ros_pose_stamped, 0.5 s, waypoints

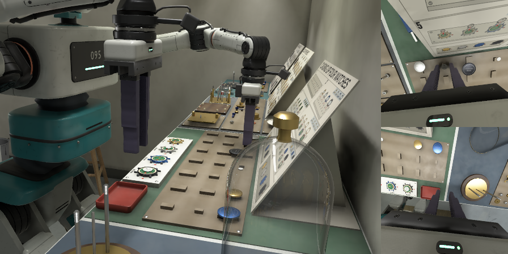R 420 -317 143, 0 0 -100, 8 -100 0, 29. L 538 167 25, 0 0 -100, 9 -100 0, 32. Base. Camera 675 -837 332, -29 92 -27, 95 31 4
right_pose: {position: {x: 0.4197, y: -0.3170, z: 0.1432}, orientation: {x: 0.999, y: 0.041, z: 0.001, w: 0.000}}
right_gripper: {position: 0.0293}
left_pose: {position: {x: 0.5382, y: 0.1669, z: 0.0245}, orientation: {x: -0.999, y: -0.043, z: 0.002, w: 0.001}}
left_gripper: {position: 0.0322}
base: {forward: 0.0000, left: 0.0000, turn_left: 0.000}

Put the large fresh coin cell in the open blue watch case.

right_pose: {position: {x: 0.4195, y: -0.3170, z: 0.1433}, orientation: {x: 0.999, y: 0.041, z: 0.001, w: 0.001}}
left_pose: {position: {x: 0.5385, y: 0.1668, z: 0.0199}, orientation: {x: -0.999, y: -0.038, z: 0.001, w: 0.001}}
left_gripper: {position: 0.0092}
base: {forward: 0.0001, left: -0.0001, turn_left: 0.000}
